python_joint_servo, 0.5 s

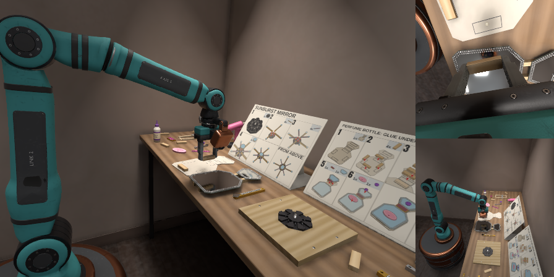R joints 10 -2 111 -1 71 82, 614 -101 93, 0 -1 -100, 100 -4 0, 59. Base. Camera 68 -783 408, 60 76 -27, 79 -61 6
arm.servo_j([0.177, -0.030, 1.935, -0.010, 1.236, 1.435])
arm.gripper.move(0.059)
base.move(0.000, 0.000, 0.000)

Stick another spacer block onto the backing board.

arm.servo_j([0.089, 0.008, 1.967, -0.001, 1.166, 1.513])
arm.gripper.move(0.049)
